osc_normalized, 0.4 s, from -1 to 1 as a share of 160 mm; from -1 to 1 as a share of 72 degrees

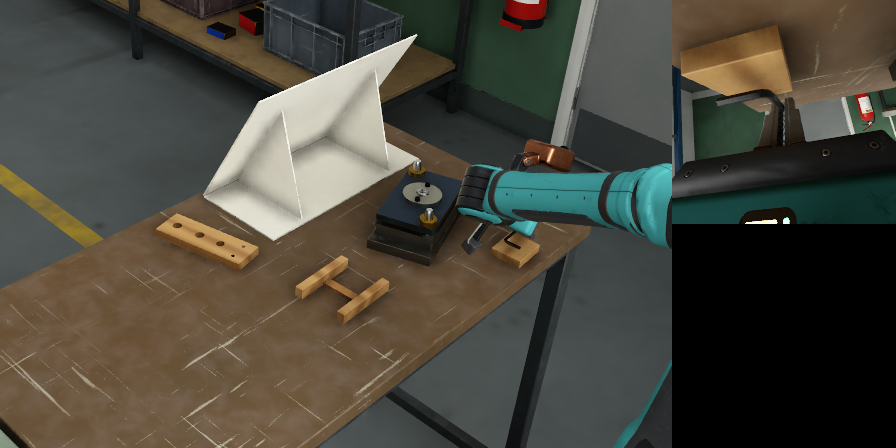R 416 -358 853, -7 -75 -66, 100 -9 0, 4. Camera -39 1036 1831, 43 -70 -58, -83 -56 6

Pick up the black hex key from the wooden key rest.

[0.102, 0.037, 0.188, 0.204, -0.025, 0.000, 1.00]
